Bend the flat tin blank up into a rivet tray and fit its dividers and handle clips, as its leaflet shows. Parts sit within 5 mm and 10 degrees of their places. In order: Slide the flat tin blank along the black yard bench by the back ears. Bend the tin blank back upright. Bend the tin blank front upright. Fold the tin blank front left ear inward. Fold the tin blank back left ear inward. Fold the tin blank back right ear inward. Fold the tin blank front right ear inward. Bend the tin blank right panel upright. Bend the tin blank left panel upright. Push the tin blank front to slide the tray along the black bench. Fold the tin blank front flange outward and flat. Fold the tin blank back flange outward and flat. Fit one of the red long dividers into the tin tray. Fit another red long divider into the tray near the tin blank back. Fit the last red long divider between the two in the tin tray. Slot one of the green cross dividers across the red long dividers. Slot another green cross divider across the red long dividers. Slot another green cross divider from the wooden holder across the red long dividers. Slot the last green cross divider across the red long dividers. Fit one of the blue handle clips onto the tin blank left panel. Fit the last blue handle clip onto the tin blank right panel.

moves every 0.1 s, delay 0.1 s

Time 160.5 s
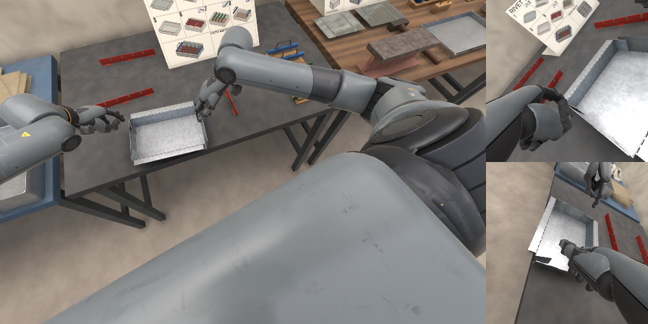C565 R486633358526597498404526507000t567595579i527581604m506585611r484579605e578581323 L400634337499600491492491401000t536422594i530390621m506460565r487463561e382552235

Rt495505497i504539506m500532509r498520508
Rt495506496i505547497m500549502r497540507
Rt493505497i504537488m500549489r495553492
Rt495504498i502520487m500532485r496542484
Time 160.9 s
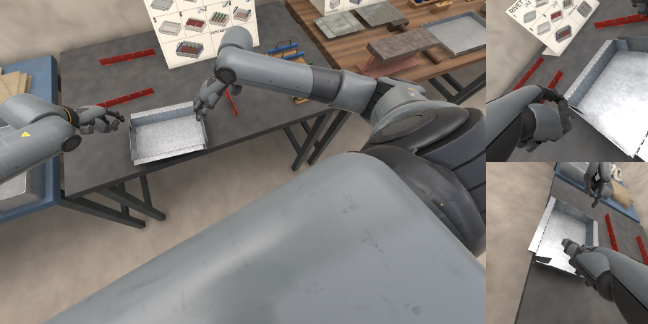C565 R486633358526597498404526507011t562601576i532628609m506628618r481611615e578581323 L400634337499600491492491401000t536423595i529390621m506460565r487463559e382552236

Ri501510491m500517487
Rt499500500i500504496m500505495
Rt498497505i499494506m500476516r501491507
Rt497489513i498486513m500421518r505446522
